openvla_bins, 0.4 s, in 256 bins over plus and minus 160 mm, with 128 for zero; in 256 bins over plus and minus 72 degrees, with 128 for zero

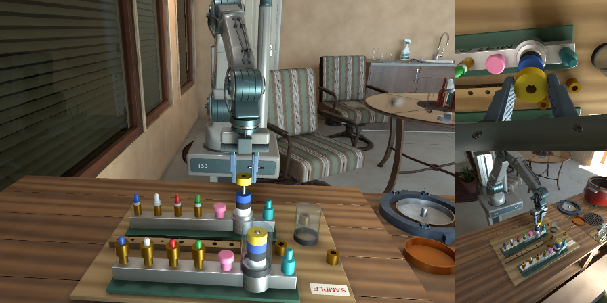R 40 63 823, 0 94 34, 100 2 -4, 37. Base. Camera 1308, 0 -94 -34

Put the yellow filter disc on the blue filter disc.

128 133 130 128 128 128 76 128 128 128
